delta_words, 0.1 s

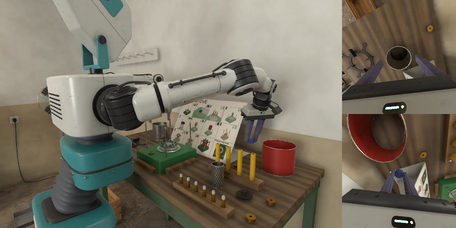R 355 291 876, -6 94 34, -98 0 -18, 31. L -83 272 1268, 0 100 0, 91 0 42, 118. Base. Camera 398, -1 18 98, 100 3 0

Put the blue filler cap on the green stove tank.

R left 33 up 18 near 17 ccw 9 close 31 L right 0 B500500500
